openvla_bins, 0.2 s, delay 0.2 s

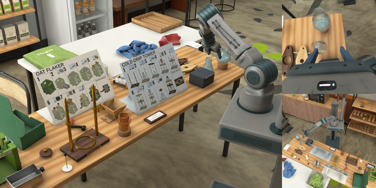R 464 -247 2232, 38 53 76, 69 38 -61, 75. Base. Camera 1119, 0 -85 -52

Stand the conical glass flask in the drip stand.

122 123 137 128 128 128 174 128 128 128
